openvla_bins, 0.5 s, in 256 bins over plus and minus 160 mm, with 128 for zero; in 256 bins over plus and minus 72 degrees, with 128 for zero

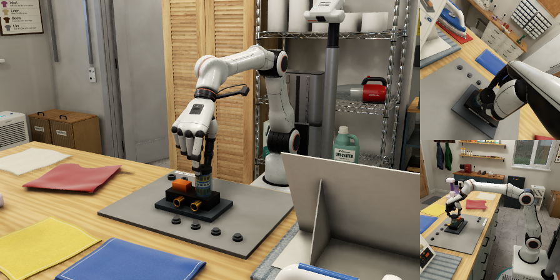R -20 76 1234, 4 96 28, -41 28 -87, 27, tips 20 33 176, 22 100 178, 9 63 89, -14 60 80, -31 59 72. Base. Camera 578, -2 -96 -29

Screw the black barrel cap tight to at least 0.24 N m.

128 129 128 129 188 146 22 129 129 128 128 128 128 128 129 127 128 129 127 128 128 128 128 128 128
